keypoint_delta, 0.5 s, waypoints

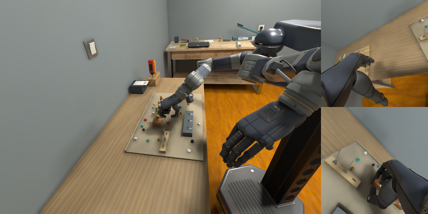R 2 497 650, -6 100 3, -100 -6 4, 12, tips 17 28 106, 18 66 108, 6 43 74, -10 40 66, -21 39 59. L 189 314 260, 0 100 0, 99 0 15, 96, tips 15 12 123, 21 -106 124, 4 -106 125, -13 -107 122, -28 -104 102. Base. Camera 1402, -4 55 84, 100 8 0

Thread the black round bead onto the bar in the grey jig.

R351565526515498508513502473t500500500i500500500m500500500r500499499l500500499 L500500500500500500500500500 B500500500
